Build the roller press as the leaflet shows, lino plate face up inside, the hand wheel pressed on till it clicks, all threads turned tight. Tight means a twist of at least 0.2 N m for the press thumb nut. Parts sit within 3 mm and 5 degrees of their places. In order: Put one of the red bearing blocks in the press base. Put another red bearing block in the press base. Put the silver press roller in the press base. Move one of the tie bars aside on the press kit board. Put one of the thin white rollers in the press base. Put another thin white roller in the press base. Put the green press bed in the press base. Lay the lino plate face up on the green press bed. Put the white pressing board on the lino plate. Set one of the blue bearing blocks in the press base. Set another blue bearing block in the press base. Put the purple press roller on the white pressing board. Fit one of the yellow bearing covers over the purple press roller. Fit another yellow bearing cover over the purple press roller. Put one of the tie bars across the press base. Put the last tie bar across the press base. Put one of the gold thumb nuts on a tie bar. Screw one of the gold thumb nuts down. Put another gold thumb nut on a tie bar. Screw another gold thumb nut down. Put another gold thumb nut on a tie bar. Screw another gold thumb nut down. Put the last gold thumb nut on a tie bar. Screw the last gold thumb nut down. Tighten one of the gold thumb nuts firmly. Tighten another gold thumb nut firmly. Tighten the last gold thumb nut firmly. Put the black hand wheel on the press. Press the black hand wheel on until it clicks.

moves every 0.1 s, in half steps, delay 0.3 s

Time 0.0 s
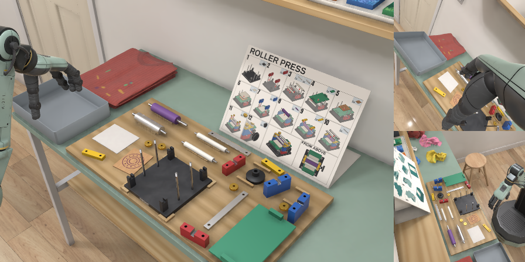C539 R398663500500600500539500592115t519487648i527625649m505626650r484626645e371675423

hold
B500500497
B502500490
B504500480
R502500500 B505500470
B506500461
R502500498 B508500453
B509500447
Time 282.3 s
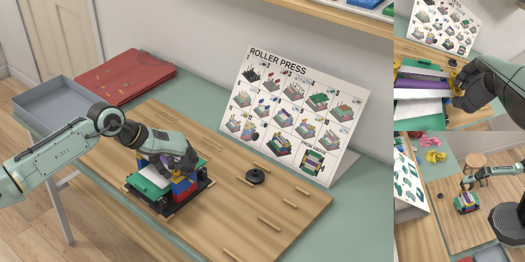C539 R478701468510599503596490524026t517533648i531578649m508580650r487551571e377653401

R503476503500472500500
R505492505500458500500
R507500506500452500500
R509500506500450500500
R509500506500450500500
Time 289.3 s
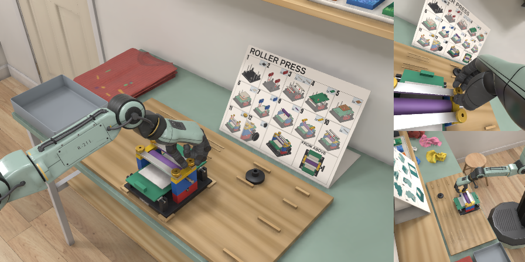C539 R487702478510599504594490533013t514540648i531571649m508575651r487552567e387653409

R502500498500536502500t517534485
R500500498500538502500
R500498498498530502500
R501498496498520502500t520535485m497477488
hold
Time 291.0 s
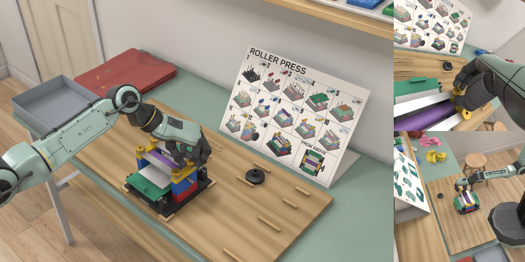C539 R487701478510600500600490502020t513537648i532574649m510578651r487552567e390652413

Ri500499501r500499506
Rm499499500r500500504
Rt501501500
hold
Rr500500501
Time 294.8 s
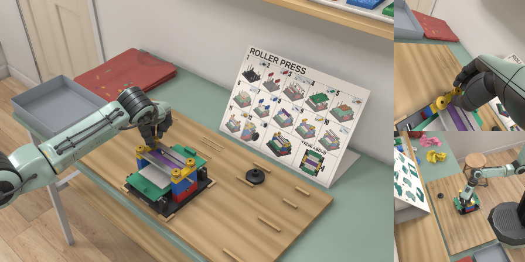C539 R462702502502600509521491597020t519536649i531575650m508576650r487548580e392652413

Ri498483494m499484493r500500497
Ri498483494r500500497
R502498502502508500500r500501497
R502498502502520500500
R500498502500534500500t504533486r500501497
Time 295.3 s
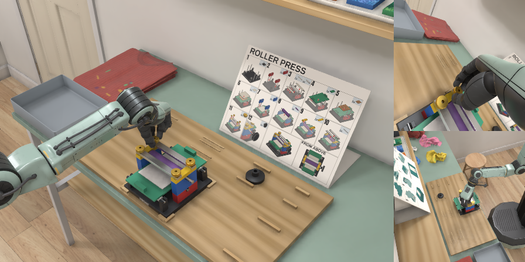C539 R462702502502600509521491597015t520540648i531574650m507575649r487549574e392652413

R500498502500546498500
R500498502500550498500r500501497
R500498500500550498500
R502498500500550500500
R502498500500548500500r500501499
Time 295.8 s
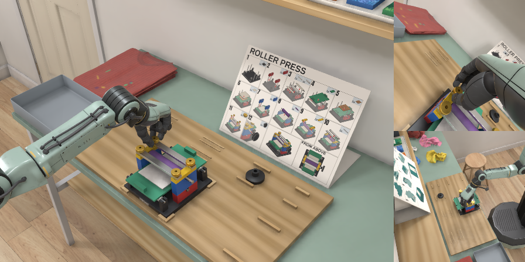C539 R461702502504600508548491587015t519540648i531573649m507575649r486550570e387652410

R500498500500548498500
R502498498500550498500
R502498498500554500500
R502498500500556500500
R502498500498558500500
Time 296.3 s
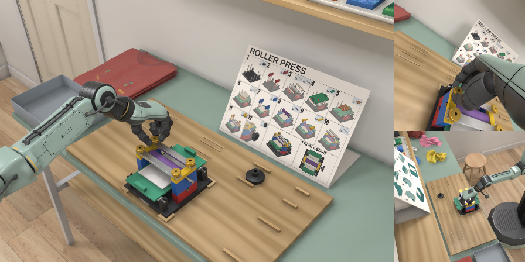C539 R461702503508600506582490557014t518540648i531572649m507575650r486551568e384653409

R502498498498560500500t508532487
R502498500500560500500
R502498500500562502500
R502498498498562502500t510532487m500484492
R502498498498558502500
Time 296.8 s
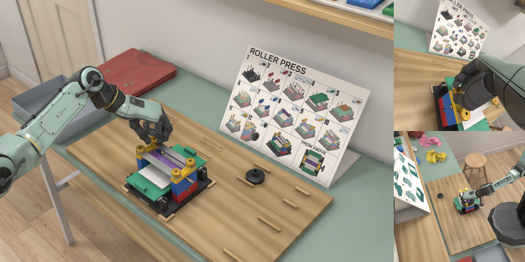C539 R461702503510599501599490506013t516541648i532571649m507574649r486551568e386652417

R502498498498548502500
R501498496498534502500
R501498494500518502500t513532487
R499498494
hold
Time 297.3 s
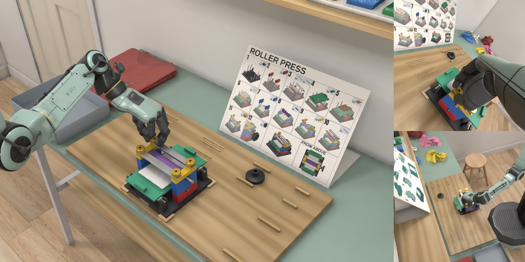C539 R461702504509599496590490458012t514541647i532570649m507575649r486551568e392647434

hold
R501498496498514500500
R501498496498526500500
R501498496500530502500t513532487i496486494m500483492
R501498496500530502500
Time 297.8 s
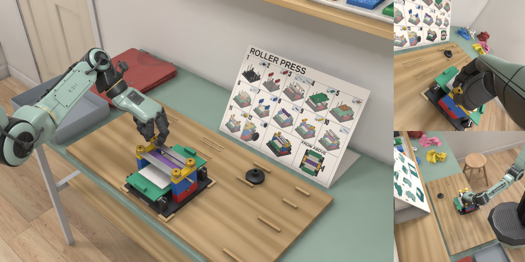C539 R461702504509600496588490453012t516541648i532571649m507574649r486551568e393646437

R499498494498520502500
hold
Rt514532486
hold
Rt511525491i497489496m500487494
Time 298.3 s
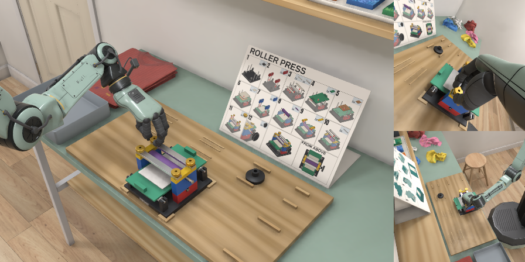C539 R462702504508599494576490435013t516541648i531571649m508575649r486551568e397642445

Rt504509498i499496499m500495498
Rt499500500i500501500m499500500
Rt500499500m500501500
hold
Rt501500500i500501500m500501500
Rt501499500i500502500m500503500
Rt502495500i499506500m500505500r500499503
Rt503494500i499507500m500504500r500498507
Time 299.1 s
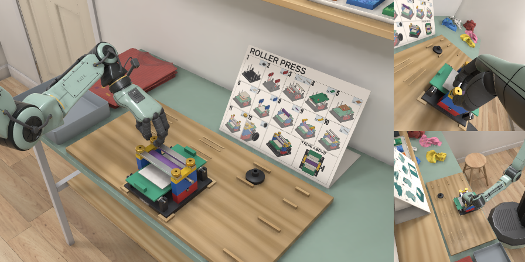C539 R462701504508599494575490435018t516538648i532573649m508576650r486551568e397642445

Rt502496500i499506500m500501500r500497508
R500496500i499501500r500499507
R500480500500496500500t501500500m501499500r500499505
R498466498500490500500r500500503
R495476495500468500500
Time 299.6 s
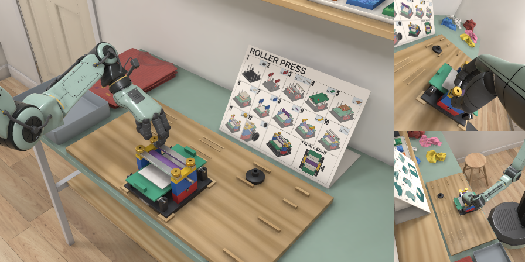C539 R461701503508599493575490435029t519532648i531581649m508581650r487549575e397642445

R492492490500444500500r500500501
R489500485500432500500
R489500485502430500500
R491500486502430500500
R490500488502430500500
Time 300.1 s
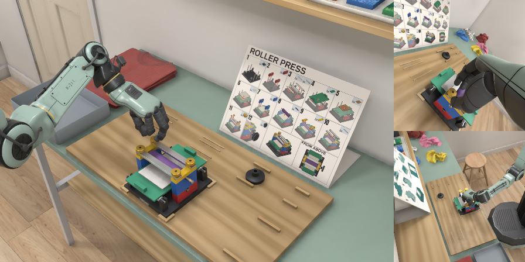C539 R460696502509600496591490461028t519532648i530580649m509580650r487548579e393646436

R492502490502432498500
R492502488502434498500
R492500488502438500500
R492500490502444500500
R494502491502446500500
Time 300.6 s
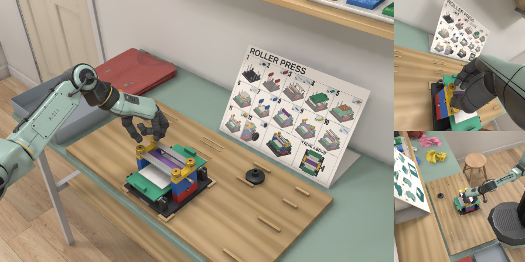C539 R457696498509600503595491531028t519532648i530580649m509580650r487548580e383653409

R494502491502448500500
R494500491500450500500
R493498492500452500500
R495500493502452500500
R496502491502450500500
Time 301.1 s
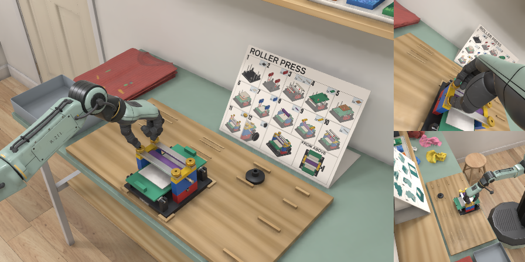C539 R455697496507600506571491570028t519532648i530579649m509580650r487548580e379653403

R496500491500448500500
R495498493500444502500
R493502492500444502500
R495512493500454502500
R495520493500466502500
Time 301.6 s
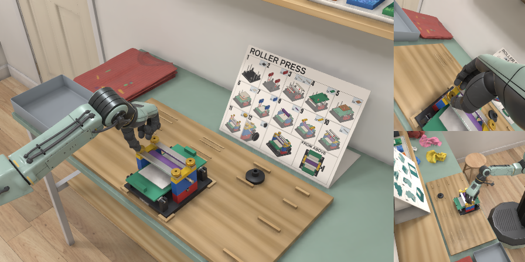C539 R454696494504599509530490595028t519532648i530579649m509580650r487548580e381653404

R497524495500482502500
R498522498
R500512500
hold
hold
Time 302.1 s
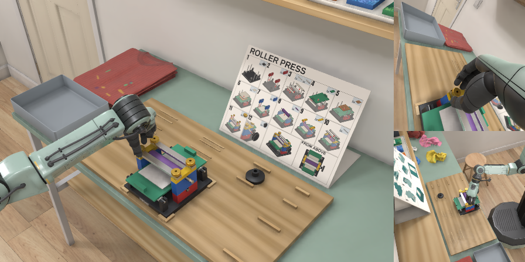C539 R452701493500599510498490599028t519532648i530579649m509580650r487548580e387653408

R502500500i500502500
Rt500503500i500498500m500496500
R502500500t500504500
Rt500504500m500495500
Rt500504500i500497500m500495500
R500500500500502500500m500495500
R500500500500512500500t500499500i500497501m499500500
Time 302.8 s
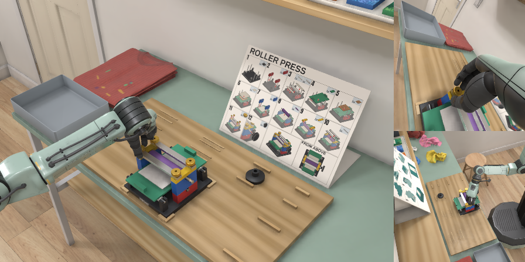C539 R453702493499600510499490600024t520534648i530578649m509577650r487548580e388652408

R498500500500526500500t500498500i500497501
R498500500500542500500i500496500m500501500
R496500499500554498500t501508499i500497499m500496499
R496500499500556498500t502521494i499492497m500489496r500500497
R498500500500552498500t503532488i498486494m499484492r500500496
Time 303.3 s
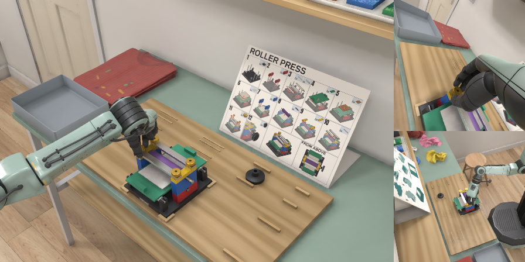C539 R453701493500600510509490599021t519535649i530575650m508574650r487548580e385653407

R500500500500550500500t504533487i497485494m499482492
R500498502500548500500i497485494m499482492r500500496
R500498502500548498500
R500498502500548498500t505532487r500500497
R500498502500546500500r500501497
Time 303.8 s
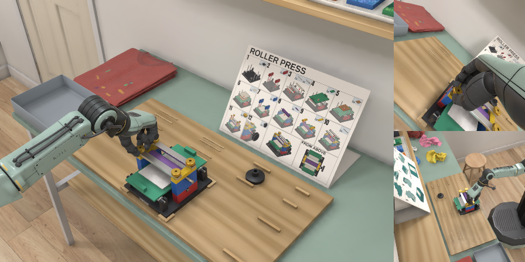C539 R452702493504600508555491583014t519540648i531572649m508573649r487548576e376653400

R500498502500548500500
R500498502500550498500r500501497
R500500500500552500500t506529489i498487496m499483492r500501497
R502500498500558502500t509532487i498487495m498480490
R502500498500562502500t511532487m498478489r500501498
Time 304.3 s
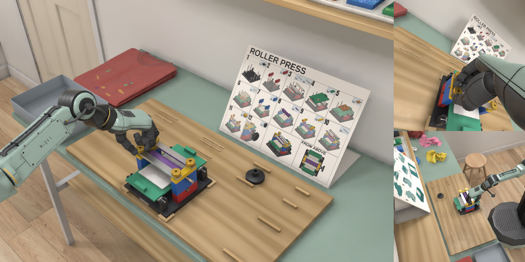C539 R452702493508600505586491551014t517539648i530572649m508574650r487549571e377653399

R503500497498564502500t513532487m497476488r500502499
R503500495498564502500t515532487i498491496
R502500492497564503500
R502500488495562503500t516533487i499495499m495475488
R501502484495552503500t509532487i499494498m495476488
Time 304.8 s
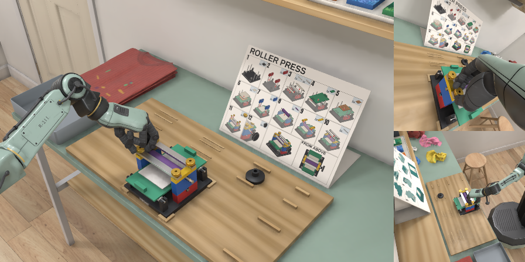C539 R452701494511599502599489500014t512539647i530568648m512578652r486551568e382653410

R496502479495540505500t500525489i499495498m496474488
R488502477495522505500i498490497m496475489
Ri498489496
Rt500520491i498488496
Rt501520491m497475488
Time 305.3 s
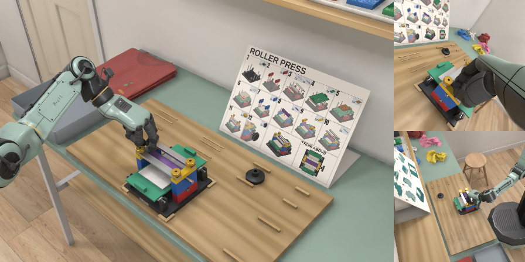C539 R455701496511599498589490455000t523554644i530566647m511576652r486552568e388650426

hold
Ri498487495r500500499
Rt499516493i499488496m495478490r500501498
Rt500519491i498486495m495478489
Rt498508496i499493497m496484492r500499503
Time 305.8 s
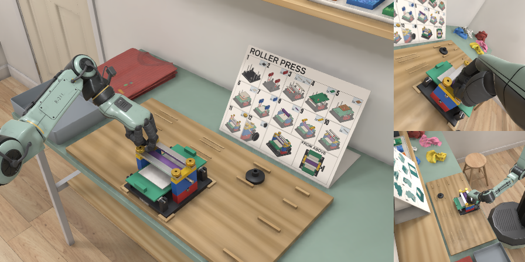C539 R455701496511599498588489454000t523555645i530566648m511574653r486552568e388650427

Rt497490501i500505500m498497495r500497508
Rt496479504i501513501m498505497r500496512
Rt495476504m497506497r500498509
Rt494477504i500508501m497504498r500499506
Rt493485501
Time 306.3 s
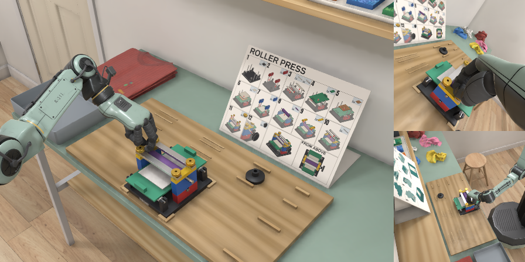C539 R454701496511599498588489454000t524554644i531567648m512575653r487551570e388650427

Rt499497500m499500500
R501498504t501504500m500499501
R500480502500498502500t502506500
R498466498500490502500m500499500
R499476496500468500500
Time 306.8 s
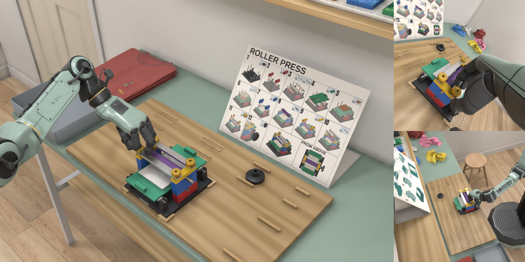C539 R452701493509599496587490452035t518526649i531579650m508581649r487548580e387650426

R501492496500446500500
R501498496500436500500
R500500498500434500500
R498502498500434498500
R500500498502434498500
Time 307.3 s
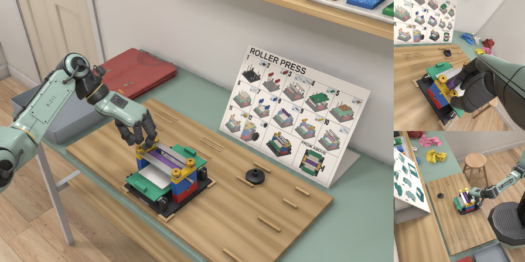C539 R452696493509600497596491474028t519532649i531579650m508580650r487548580e385651419

R500500498502438500500
R500500498502442500500
R500500498502454498500
R500500498502468498500
R500500500502482500500
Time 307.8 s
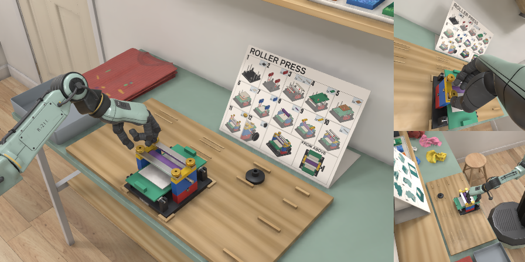C539 R452696493509600502594491534028t519532649i531579650m508580650r487548580e379653403

R500500500502494500500
hold
hold
R500512498
R500524498
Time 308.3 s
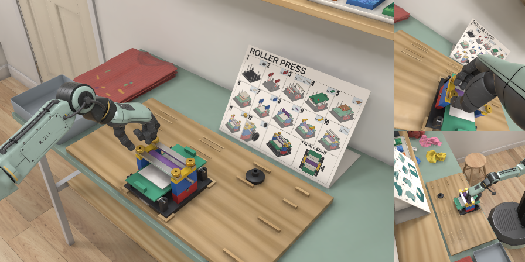C539 R452696493508600506581490557028t519532649i531579650m508580650r487548580e376653399

R500526500
R500520500
hold
R500502500
R500500500
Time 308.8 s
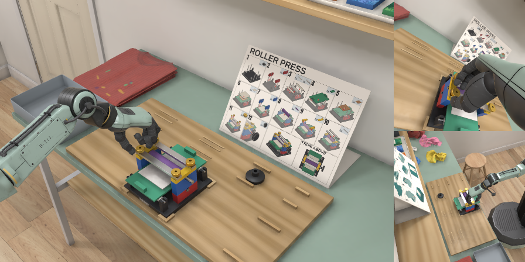C539 R452701493508600506582490557028t519532649i531579650m508580650r487548580e376653399

hold
Rt500502500i500499500m500498500
Rt500505500i500495500m500495500
Rt500505500
Rt500505500i500495500m500495500
Rt500505500i500495500m500495500
Rt500500499i500497500m501500500
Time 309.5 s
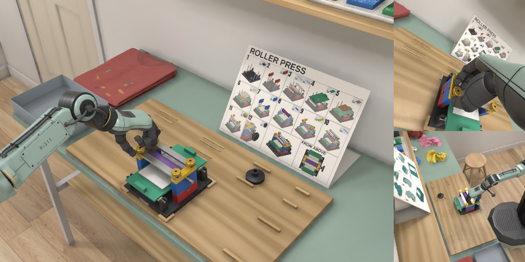C539 R452702493508600506582490557024t520534649i531578650m508577650r487548580e376653398

Rt501513496i499495498m500495497r500500498
Rt502526490i498489495m499489494r500500496
Rt504536485i497484493m499483492
Rt503531488i497486495m499486494r500500496
R500498500500502500500t502523493i498490497m500489496r500500497
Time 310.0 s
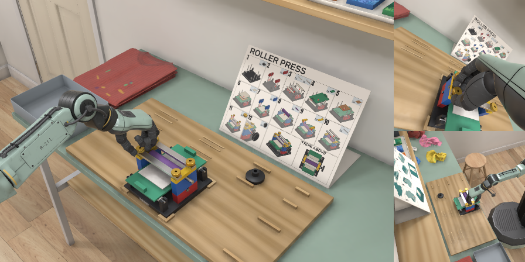C539 R452702493508600506582490557016t520538648i531573650m508574650r487548579e376653398

R500496500500512500500r500500497
R500498500500524500500t502523492r500501497
R500498502498538500500i497489496m499488495r500501497
R500500502498548502500
R500500500500554502500t506526491i497488496m498484493r500501497
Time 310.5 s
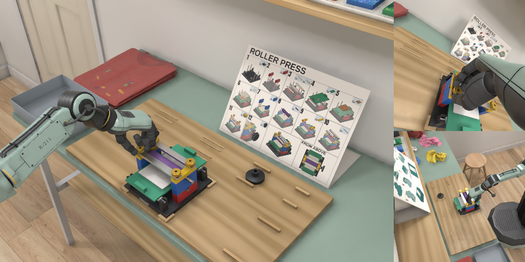C539 R452702493508600506584490554014t519540648i532573650m508574650r487548573e376653399

R500498498500556500500t510529489i498488496m498481491
R501498494498558500500t513533487i498488495m498478489r500501498
R502498492498556502500t516533487i498490496m497476488r500502498
R502498490498548502500t519533486
R501498488497536503500t521533487i498492497m495476489
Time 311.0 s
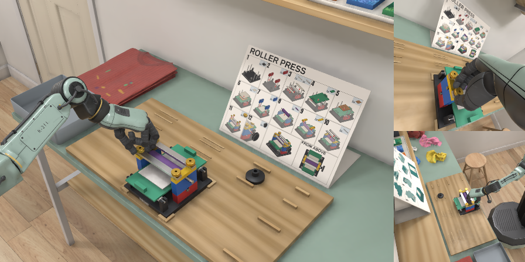C539 R452702494510599502599490509014t510540647i531569649m510579652r487550569e381653409

R501500486497522503500t515532487i498491496m495478490
R501500484495512503500
hold
hold
Rt502515495i500498499m497488495
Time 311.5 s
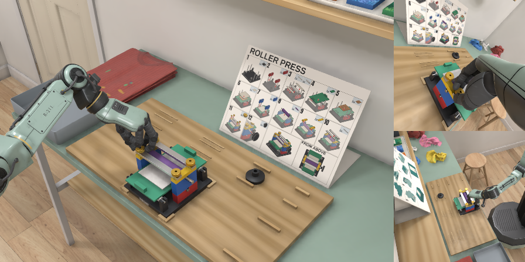C539 R452701495510599500597490480010t519543647i529563646m512581653r487552567e384652417

Rt501500500i500501500m501500500
Rt500499500m500501500
Ri500501500
R499502485t499501499i500501500m499501499
Rt499501499i500502500
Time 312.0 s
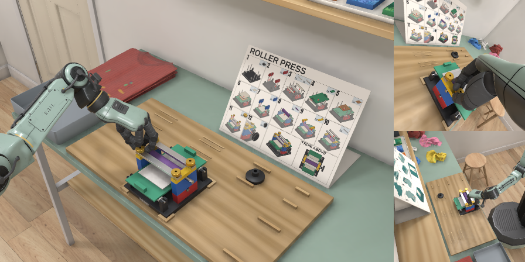C539 R452701495510599499597490479013t519541648i529564646m513582653r487552567e384652417

Rt499497499i500506501m500505500r500500501
Rt500493500i501514503m498502499r500498505
Rt500492501i501518504m497499499r500498506
Rt500495501i500520504m497496498r500499506
Ri500508502r500499506
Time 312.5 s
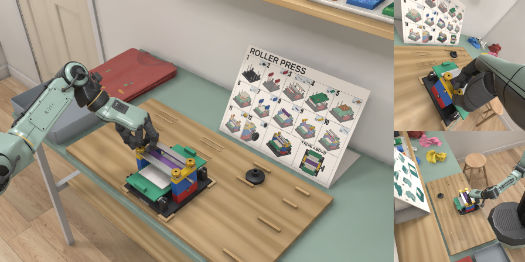C539 R452701495510600499597490478019t519537647i530566646m512585652r487552568e385652418

Ri500499500r500499506
Ri500495500m500499500r500498505
Rm500499500
Ri500498500
R500496498t501500500
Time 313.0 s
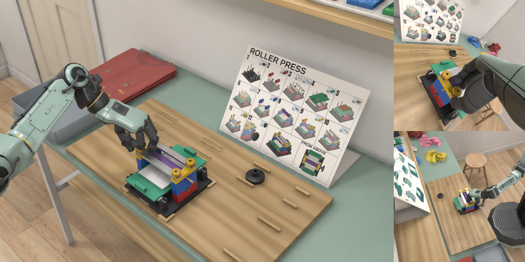C539 R452701493509600498597490477032t519531648i531583650m508582650r487549578e384652417

R500490500t501505499i500497499m500497499r500501499
R500484500t500500501i500499500m500499500r500501500
R500484500t500502500i500498500m500498500
R500488500t501508498i500496499m500496498r500500498
Rt500501500i500501500m500501500r500499500
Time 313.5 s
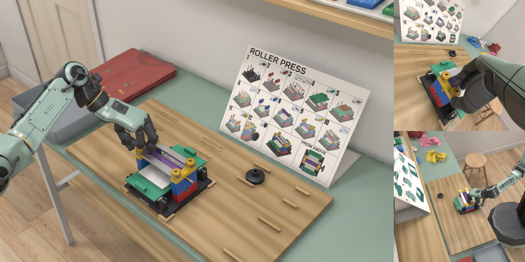C539 R452700493509600498597491477027t520533648i530579650m508579650r487548579e384652417

R500498500i500502500
Rt499495501m500503501
hold
Rt500498501i500502501m500499500
Rt500489502i499513503m499491495
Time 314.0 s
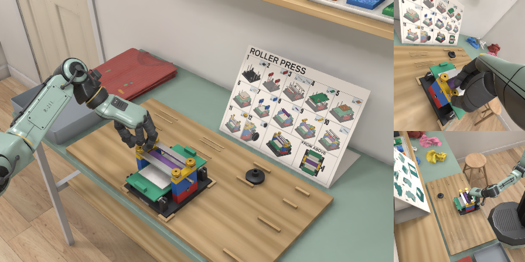C539 R452698493509600498597491478027t520534648i530580650m508580650r487548579e384652417

Rt500474503i497529503m498478474
Rt500466500i492535499m499476455
Rt500466497i493529496m501484455
Ri493517496m501496469
hold
Rm500500494
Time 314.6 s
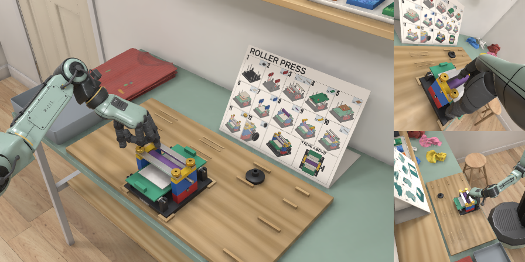C539 R452698493509600498597491477062t519503651i525613652m507554612r487548579e384652417

hold
R502490500t500504501i499497501
R508472500t500508501i499494501m500500499
R531462498500498500500t500511501i499491500
R564464499500494502500t500511500i500491499
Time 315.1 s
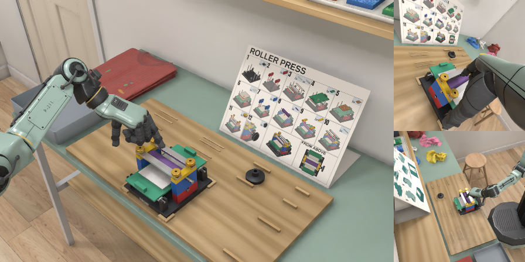C539 R452697493509600498597491478081t519488647i520623649m507553590r487548579e384652417

R586474498502492502500t500510500i500494499
R597488496502492502500t500510500i500494499
R601496497500492502500t500511500i500492500
R601498497500492500500t500511500i500490500
R601496497500492500500t500511500i500490500
